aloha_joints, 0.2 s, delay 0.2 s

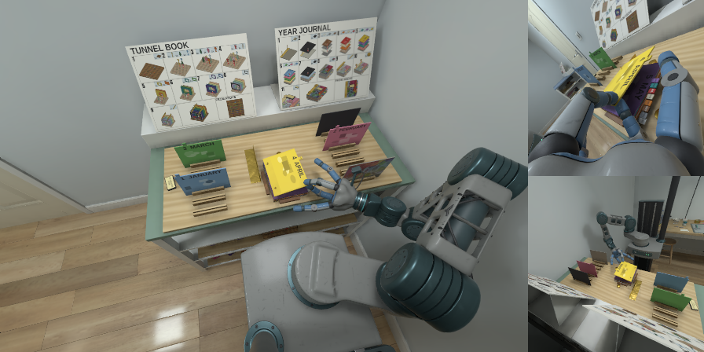R joints 113 -63 68 132 -77 8 60, 347 -66 90, 61 78 -15, 3 -21 -98, 0, tips 0 -8 156, 97 0 156, 0 8 156, -99 0 156. Torso joints 581. Base. Head -10 58. Camera 8 151 739, 52 -9 -85, -17 -99 0
[1.971, -1.101, 1.186, 2.300, -1.352, 0.144, 1.043, 0.00, 0.000, -0.008, 0.156, 0.097, 0.000, 0.156, 0.000, 0.008, 0.156, -0.099, 0.000, 0.156, 0.581, 0.000, 0.000, 0.000, -0.173, 1.013]

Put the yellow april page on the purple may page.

[1.980, -1.120, 1.163, 2.314, -1.320, 0.114, 1.002, 0.00, 0.000, -0.003, 0.154, 0.096, 0.000, 0.156, 0.000, -0.001, 0.151, -0.099, 0.000, 0.156, 0.581, 0.000, 0.000, 0.000, -0.173, 1.013]
